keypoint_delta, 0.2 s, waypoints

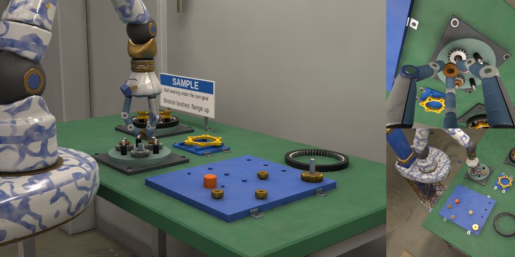R -122 305 1342, 1 100 1, -61 0 79, 22, tips 0 -19 146, 17 9 146, -17 9 146. Base. Camera 1223, 0 22 98, 100 0 0

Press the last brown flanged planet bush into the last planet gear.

R486507509490501512508500489t500512495i484491491m515492492 B500500500
